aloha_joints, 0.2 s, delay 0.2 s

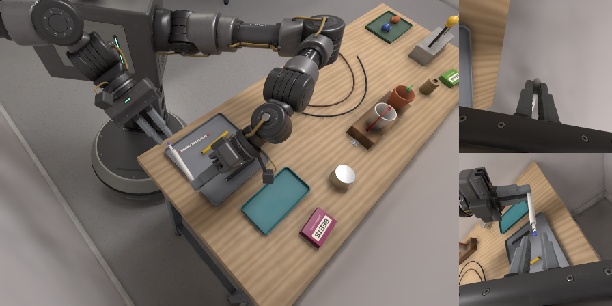R joints 120 -11 -84 101 -58 -16 7, 421 251 176, 42 66 -63, 49 -74 -46, 16. L joints -33 106 44 114 -36 28 14, 519 344 147, 45 -68 -58, 51 -34 79, 10. Torso joints 506. Camera 758 361 700, -50 8 -86, -4 99 11
[-0.576, 1.856, 0.770, 1.986, -0.623, 0.491, 0.253, 0.09, 2.092, -0.198, -1.462, 1.771, -1.014, -0.288, 0.126, 0.15, 0.506]

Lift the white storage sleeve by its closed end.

[-0.576, 1.856, 0.770, 1.986, -0.623, 0.492, 0.253, 0.00, 2.092, -0.198, -1.462, 1.771, -1.014, -0.289, 0.126, 0.00, 0.506]
